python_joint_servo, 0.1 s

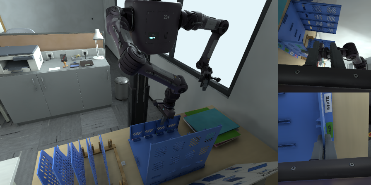R joints 67 5 -115 84 -71 -21 85, 338 -29 112, -1 -18 -98, -100 6 0, 2. L joints -10 86 -80 102 64 40 -29, 281 311 267, 69 -71 -14, 10 -10 99, 20. Torso joints 931. Base. Camera 879 -429 728, -78 34 -53, 38 92 4
right.servo_j([1.167, 0.093, -2.006, 1.460, -1.246, -0.371, 1.489])
right.gripper.move(0.002)
left.servo_j([-0.172, 1.497, -1.400, 1.777, 1.119, 0.704, -0.512])
left.gripper.move(0.020)
torso.move(0.931)
base.move(0.000, 0.000, 0.000)

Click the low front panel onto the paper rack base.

right.servo_j([1.165, 0.090, -2.008, 1.451, -1.243, -0.370, 1.483])
right.gripper.move(0.000)
